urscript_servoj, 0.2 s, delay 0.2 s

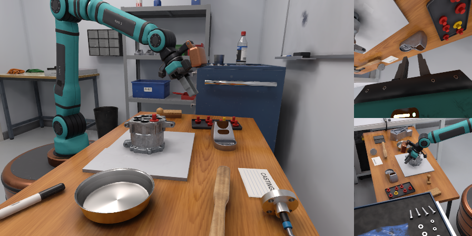R joints 20 4 107 1 32 -3, 766 -255 167, 56 -19 -81, 31 95 -1, 25. Camera 835 -1044 287, -15 95 -27, 99 16 1
servoj([0.3499, 0.0745, 1.8726, 0.0219, 0.5615, -0.0469])
rq_move(197)

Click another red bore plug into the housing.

servoj([0.2106, 0.1489, 1.9100, 0.0123, 0.4454, -0.0108])
rq_move(190)
